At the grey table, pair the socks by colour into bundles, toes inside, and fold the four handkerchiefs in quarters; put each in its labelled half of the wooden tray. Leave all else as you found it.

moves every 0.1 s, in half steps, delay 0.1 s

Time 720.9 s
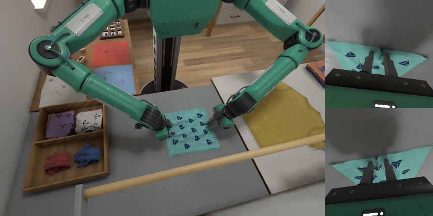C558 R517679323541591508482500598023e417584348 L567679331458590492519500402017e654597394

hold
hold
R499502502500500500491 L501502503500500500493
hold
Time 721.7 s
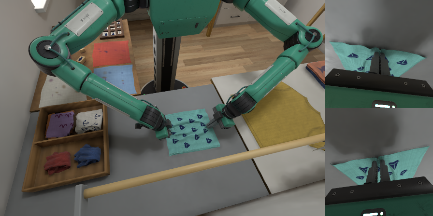C558 R517679323542591508482500598007e417584348 L567679331458591492519500402002e654597394

R501502503
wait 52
R501490503 L501490503
R501478503 L501478503
R502472501500500500495 L499472502
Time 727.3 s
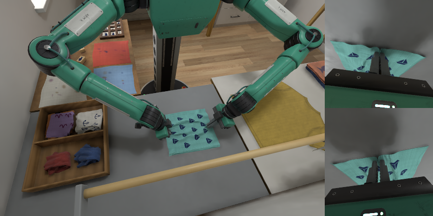C558 R517678323541591508482500598006e417584348 L567678332459591492519500402002e655597394

R501470503 L501470503
R501470503 L502470501
R499474502 L502474501
R499484502 L501486503
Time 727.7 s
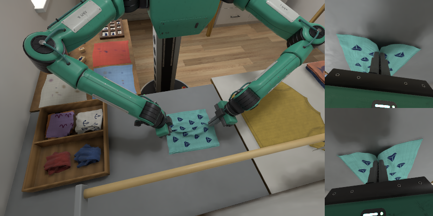C558 R517671323542591508482500598002e415581349 L567671331459591492519500402002e656594395

hold
hold
hold
R502482501 L502482501
R502466501 L502464501
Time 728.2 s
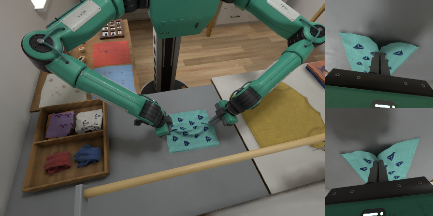C558 R517670323541591508482499598002e415580349 L567670332459591492519501402002e656593395

R501460503 L501458503
R501462503500498500500 L499460504
R502462501e501478498 L501460503
R501462503e497478501 L501462503502498501500
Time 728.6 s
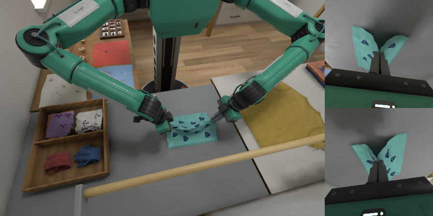C558 R517662323542591508481500598002e413577350 L567662332459591492519500402002e658589395

R499460504 L500462507
R498460506 L499460509e506478502
R499460509 L499458509e504476501
R498464511500498500500 L499462512e507484505
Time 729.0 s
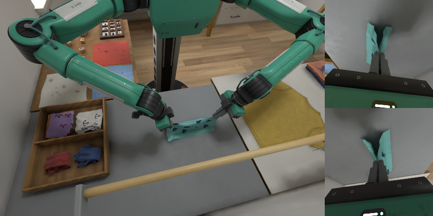C558 R517653323541591508481500598002e412572351 L567653333458591492520501402002e659585396

R498466513 L499466516500498500500e507484505
R499470519500498500500 L497472522
R496474527500498500500 L496474531500498500500
R494476530500498500500 L495478535
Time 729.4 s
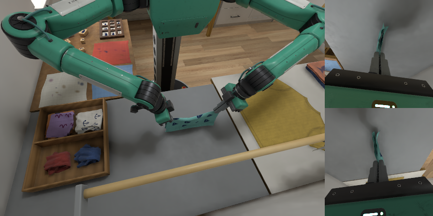C558 R516647326541591509480500598002e409569352 L567647336458591492521501402002e661580397

R495484533500498500500 L494486537500498500500
R493494534 L492492536
R493498534502498501500 L492498536500498500500
R492498536500496500500 L493498539
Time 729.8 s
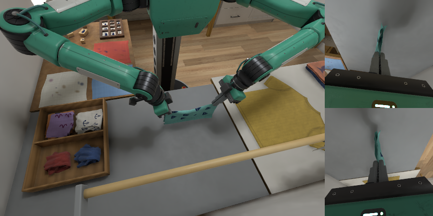C558 R514644333541591509478500598002e406567354 L565643344458591491522501403002e663579400

R494500537 L492498540500498500500
R493500539 L490498539
R494506537 L492506536
R493510532e494502505 L495510533
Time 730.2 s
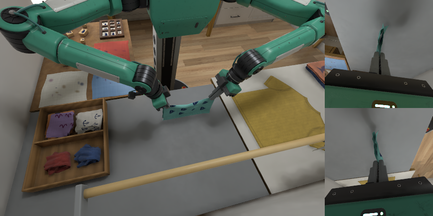C558 R513644340541591510477500597002e403568357 L563643351459591491524501403002e665579402

R496508519e499498502 L496508519e503498502
L499502509
R501498503
hold
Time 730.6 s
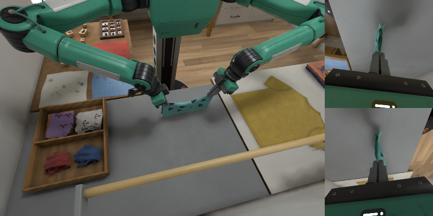C558 R512645344541591510477500597002e402568358 L562645356459591491524501403002e666579403

hold
hold
hold
hold
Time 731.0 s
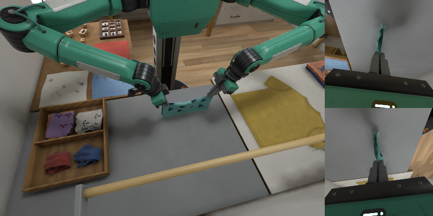C558 R512645344541591510477500597002e402568358 L562645356459591491524501403002e666579403

hold
hold
hold
hold
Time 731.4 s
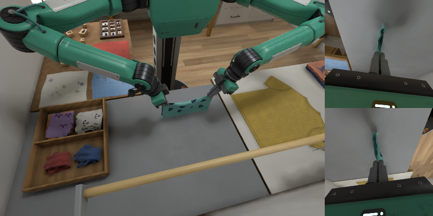C558 R512645344541591510477500597002e402568358 L562645356459591491524501403002e666579403

hold
hold
hold
hold
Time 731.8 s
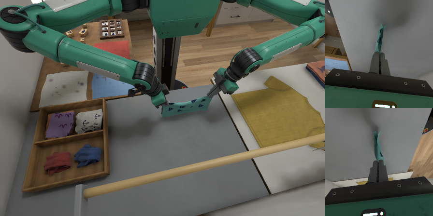C558 R512645344541591510477500597002e402568358 L562645356459591491524501403002e666579403

hold
hold
hold
hold
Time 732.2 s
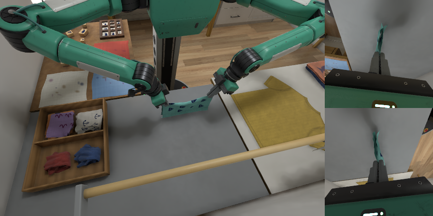C558 R512645344541591510477500597002e402568358 L562645356459591491524501403002e666579403

hold
hold
R501514496 L501514496
R504530488 L504530488
R505530482502500501500 L505532482
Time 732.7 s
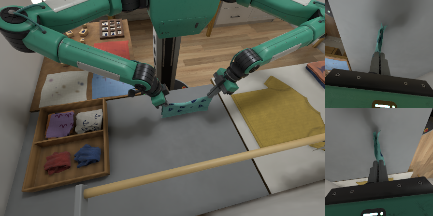C558 R512646344541591510477500597002e402568357 L562645356459591491524501403002e665579402

R504524476 L506526477
R506518473504500501500 L506520473503500502500
R508516471506500502500 L508516471506500502500
R506518470506500502500 L508518471509500501500
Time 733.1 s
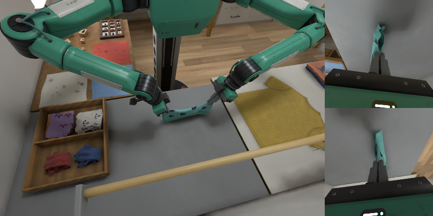C558 R513653338540591512477497597002e406571355 L563653350458590492524503403002e664583401

R506520473508500503500 L506520473509500501500
R505520475509500501500 L505520475508498503500
R505520475509500501500 L504522476508498503500
R504524476511500502500 L506522477511500502500
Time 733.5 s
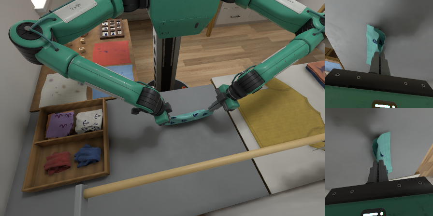C558 R515657333539591517477492597002e411574351 L565657344457590498524509403002e661586398

R507524476511500502500 L507522476511500502500
R507524476508500503500e532512481 L505524475509500501500
R505522475508500503500 L506526477509500501500
R505522475508500503500 L506524477508500503500
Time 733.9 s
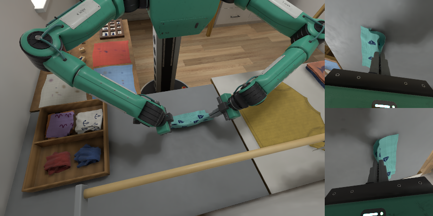C558 R516663326537589525477483596002e417578348 L566663337455589505524517404002e657590395

R506524477506500502500 L506524477506500502500
R504524476506502502500 L505522475507500500500
R505522475509502501500 L505522475509500501500
R505522475511500502500 L507524476511500502500
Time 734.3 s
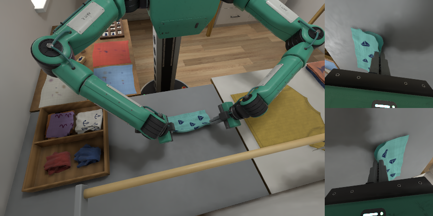C558 R518668321536589530477478595002e422582345 L568668332454588510523523405002e653595392

R505522475511500502500 L507524476511500502500
R507520476511500502500 L505520475511500502500
R506516473511500502500 L506516473511500502500
R506510470 L506510470
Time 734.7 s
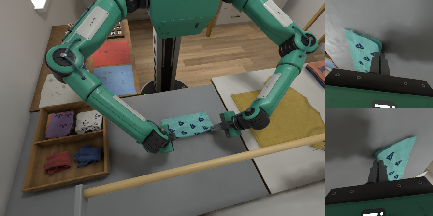C558 R519674314534586538478468592002e430587342 L569674325452586518522532408002e647599388

R507504468 L507506468
R504500481 L505502482
hold
R501498503
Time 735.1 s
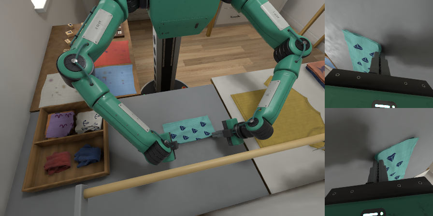C558 R521676308534585540478466591002e436590341 L571676319451585520522535409002e642601385

hold
R500500500500500500526 L501498498500500500526
R502498489 L504498488
R505498479 L505498482
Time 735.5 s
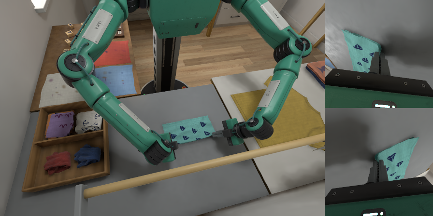C558 R521676307534585540478466591009e436590341 L571676319451585520522534409010e641601385

R505498486 L504498488
hold
hold
R499496502
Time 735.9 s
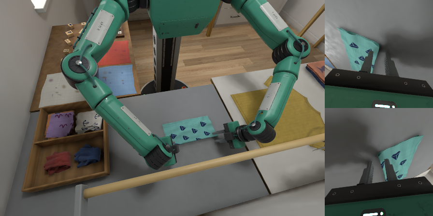C558 R522676304534585540478465591028e439591340 L572676316451585520522535409028e639601384

hold
hold
R497468491 L507470493
R494442484 L515442486
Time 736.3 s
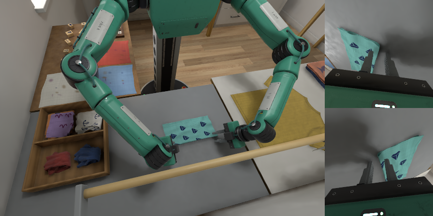C558 R521675304534585540478466591028e439591340 L572675316451585520522535409028e639601384

R495446489497498501500 L512446494498502499500e503468492
R500464500496496499500 L502466504498504496500
R502474504494494498500 L497476508495508494500
R503476502491492499503 L496480512492512490503
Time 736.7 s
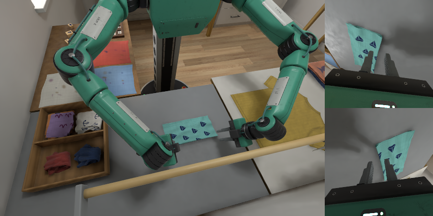C558 R521666302533586539477467592028e437585340 L574666314453586520521533408028e641595383

R503478502487488498500e498480499 L496478517489518488500
R504480505483486496500 L495480518486520485500
R503480507485484494500 L492482519483522486500
R503484507485482494504 L490484522483526486500
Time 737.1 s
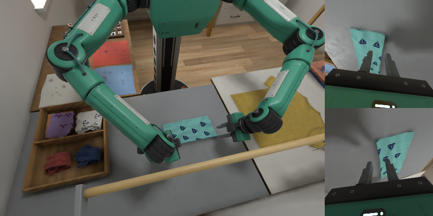C558 R521661302532589533467478592031e435581340 L572661317465592517511522403031e642589382

R504486505485480494500 L490486522483528486500
R507486505485478494500 L490488522483530486503
R507488505486478493500 L490490522482532488500
R505490506488478492504 L489492524482532488500
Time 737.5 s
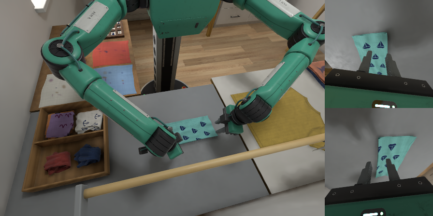C558 R522658303532591527452491587035e432579341 L570659322479597511490509401034e643583382

R506494509492476494500 L489492524485530487500
R506496509493474495500 L488494521488530489503
R507496507496474495500 L489496519491530489500
R508496506499476497504 L489498519494528488500
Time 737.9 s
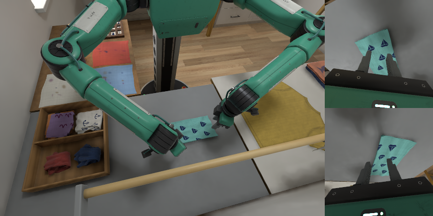C558 R523657304532591527438498578039e432580341 L567658326488599505470501405037e642579381

R509498508500476500500 L485498519493526485500
R510500510499474502500 L483500518491526484500
R512498511500474500500 L480500518490528486500
R514498512500474500503 L480500518490528486504
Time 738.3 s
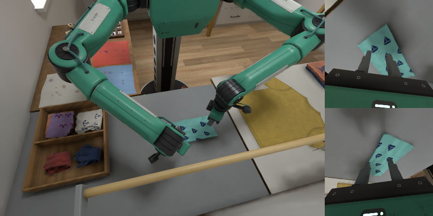C558 R526657306526591533422500562043e436581340 L564658330501600499448500414037e638576378

R516498511500472500500e536500491 L478502519489526485500
R516498511500472500500e538498490 L474502516487526487500e466484482
R517498514500472500500 L474502516487526487500
R517500514500472500504 L473502515486526488500
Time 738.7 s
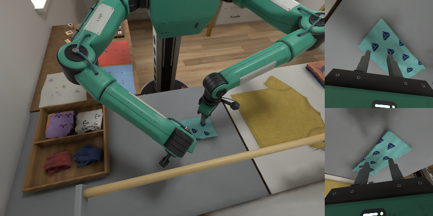C558 R529657308519590538411500545046e443581338 L558659333511599489431500427041e632573375

R519500515499470502500 L473504515485528490500
R520498516499470502500 L474504513487528491503
R522498518500470500500 L474504513487526491500
R522500518500472500504 L472506512488524492504
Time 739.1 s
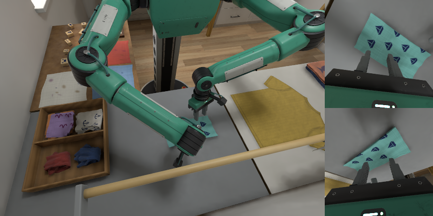C558 R532657311511591541403500526050e450581336 L553660335516596478419500441041e626571372

R522502518500472500500 L472510512489524495500
R524504521502470501503 L473512511491524496500
R526508525502468501500 L473518511492524497500
R528512526500468500503 L471524507492524497500
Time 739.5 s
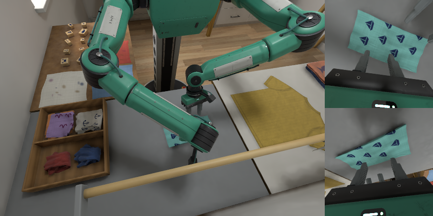C558 R537658314501590543400500503057e458582336 L547662337515593467409500458045e620571370

R530516528500468500500 L469528506491524499500
R530514528500470500500 L471528507494522498500
R518508520497482501500 L484516506497512501500
hold
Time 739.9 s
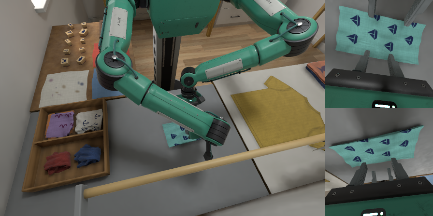C558 R544662321490590542403500477060e467584336 L540669338510591460403500476045e615574368

R501498503500500500500 L499498502
L499498502
hold
hold
